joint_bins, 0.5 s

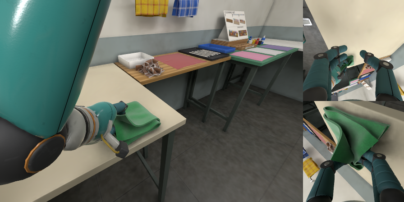R joints 106 11 -126 100 64 -84 15, 447 -111 827, 59 -53 -62, -4 74 -67, 0, tips 0 -9 144, 12 7 144, -12 8 144. L joints 117 64 -129 119 -105 18 83, 457 138 925, 32 -39 -86, 94 2 34, 30, tips 0 24 146, 12 -23 147, -12 -23 147. Torso joints 486. Base. Head -33 34. Camera 182 -48 1061, 69 -45 -56, -55 -84 0

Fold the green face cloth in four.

125 123 127 122 130 125 126 0 128 128 128 128 128 128 128 128 128 128 128 128 128 128 128 128 61 128 128 128 128 128 128 128 128 128 128 128 128 128 128 128
